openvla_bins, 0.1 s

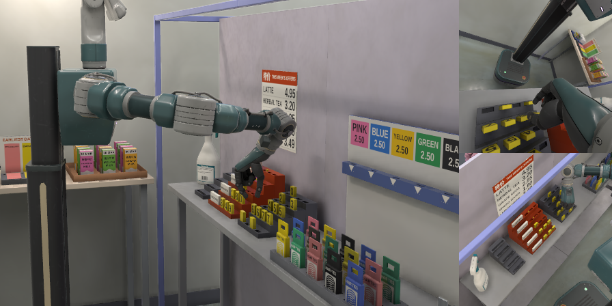R 63 117 1906, 14 97 21, -94 6 33, 9, tips 15 30 124, 15 65 125, 7 43 74, -10 40 66, -21 39 60. Base. Camera 519, 0 -99 -16

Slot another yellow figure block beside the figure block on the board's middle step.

129 134 120 125 101 124 23 128 128 128 128 128 128 128 128 128 128 128 128 128 128 128 128 128 128
